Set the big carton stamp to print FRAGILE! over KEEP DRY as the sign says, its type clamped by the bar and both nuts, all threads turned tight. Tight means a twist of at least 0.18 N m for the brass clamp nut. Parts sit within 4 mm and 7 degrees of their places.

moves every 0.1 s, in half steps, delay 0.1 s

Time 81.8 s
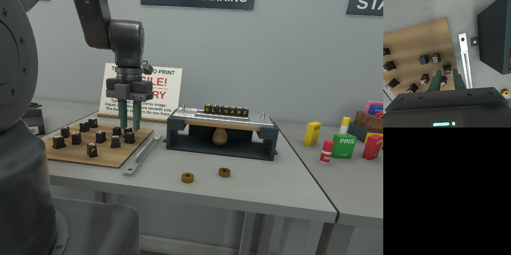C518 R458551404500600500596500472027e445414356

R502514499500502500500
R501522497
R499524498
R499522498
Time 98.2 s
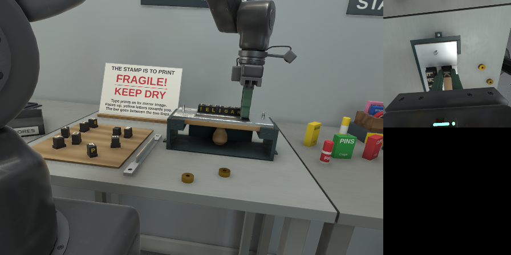C518 R534536401500600500487500401018e485417351

hold
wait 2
R497500499500500500510
R497500499500500500509
hold
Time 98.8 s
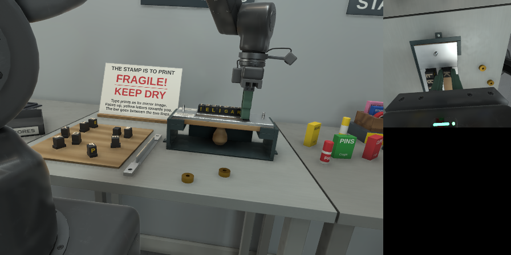C518 R534537401500600500487500401018e485417351

hold
hold
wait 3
R499490498
R499480498
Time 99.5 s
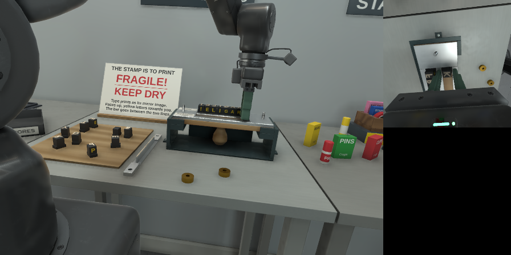C518 R534537401500600500487500401027e485418351

R496464499500498500500
R489456498500494500500
R471466496500482500500
R449482495500468500500
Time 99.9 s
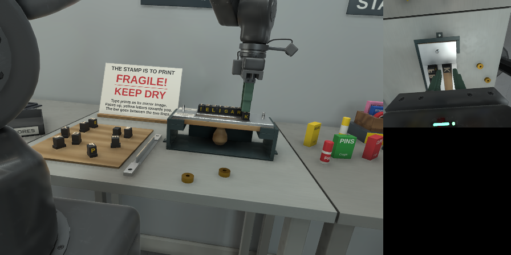C518 R534531401500600500489500401027e483415349

R425494493500450500500
R405496489500436500500
R396498488500430500500
R392498488500428500500
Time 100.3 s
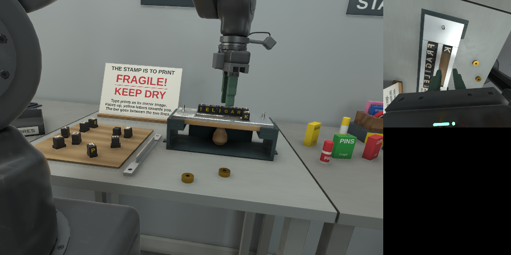C518 R522529400500600500517500401027e475410345

R392498488500428500500
R392498488500428500500
R393500487500426500500
R394502489501426502500
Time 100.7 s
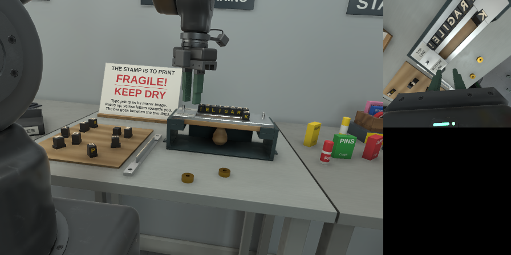C518 R499529398500600500565500424027e463405341

R394512489501428502500
R394526489498428501500
R394550489500428500500
R399570489501430502500
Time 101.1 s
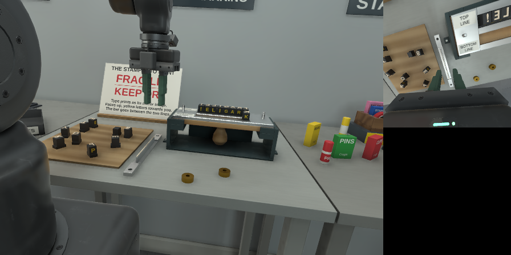C518 R473532395501600500597499476027e452403339

R411578489499440503500
R432570492501454502500
R457548494501472502500
R479524495500486500500
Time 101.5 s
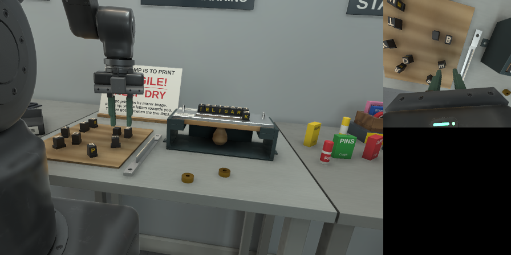C518 R455545394500600500598500518027e442408349

R493508498
hold
R501498497501500502500
R501498497
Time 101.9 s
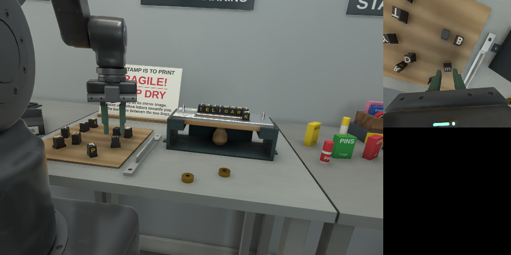C518 R451551393500600500596500527027e440410351

hold
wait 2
R502500499
R504500499
hold
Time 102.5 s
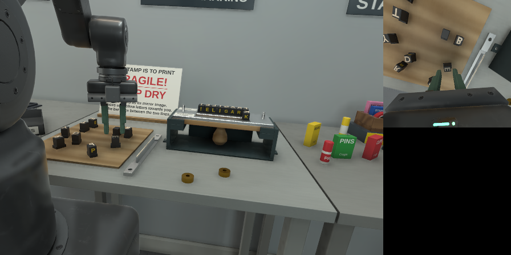C518 R451551393500600500596500528027e441410351

hold
hold
R501506497
R501516497
R499522498
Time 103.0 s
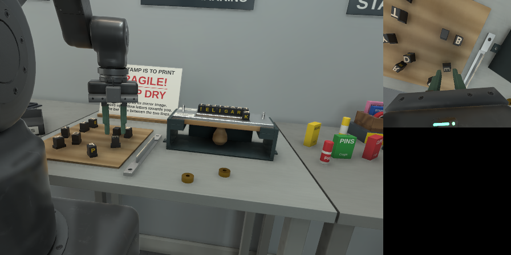C518 R451551393500600500596500528027e441411352

R500524500
R501522497
R501516497
R499508498
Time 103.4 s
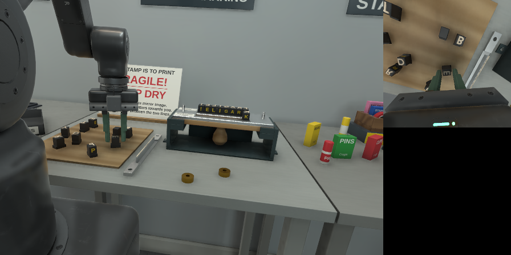C518 R451556393500600500596500528027e440414356

hold
hold
R501498497500500500484
hold
hold
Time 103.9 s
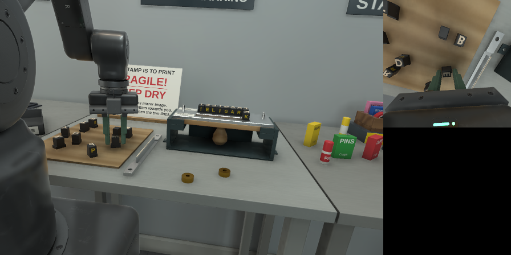C518 R451558393500600500596500528027e440414357

hold
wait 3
R500498500500500500504
hold
hold
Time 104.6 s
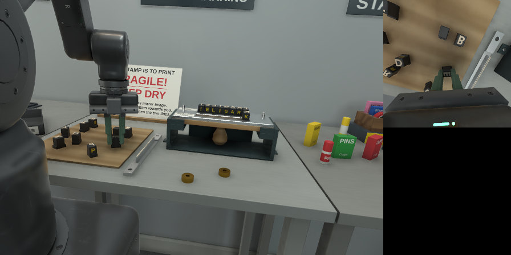C518 R451558393500600500596500528018e440414357

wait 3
R501490497
R501478497
R501458497
R504440499500502500500
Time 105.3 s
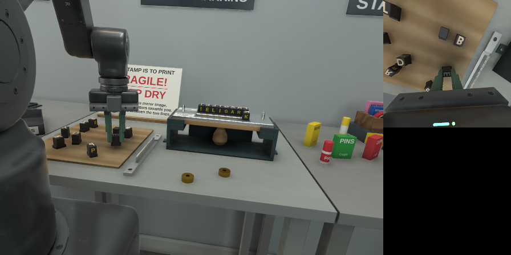C518 R452555393500600500596500528018e440413355

R520430502500514500500
R539428503500530500500
R570428507500552500500
R596428508499570498500
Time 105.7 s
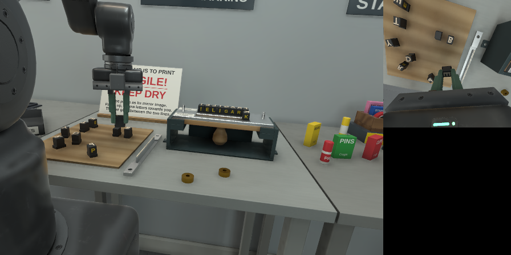C518 R456541394500600500599500517018e444406344

R612436509499580498500
R615448512499584498500
R617470512499586498500
R617488512499586498500
